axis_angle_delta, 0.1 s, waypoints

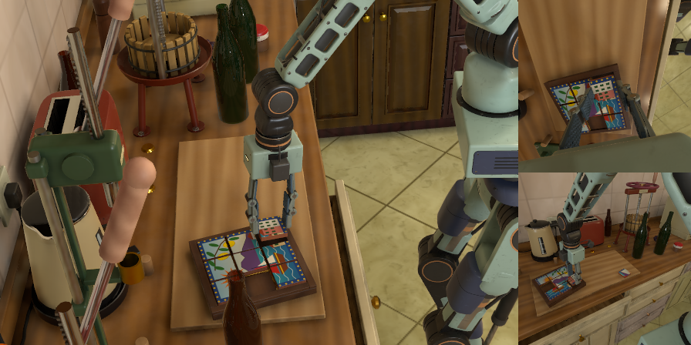R 472 267 78, 8 4 -100, -93 -36 -9, 51. Base. Camera 324 1401 1100, 11 -78 -62, -99 -8 -7

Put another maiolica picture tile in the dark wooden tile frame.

position: 0.1 -0.1 -0.9; rotation: -0.32 -0.19 0.93 0.6; gripper: 4.2
base: 0.0 0.0 0.0
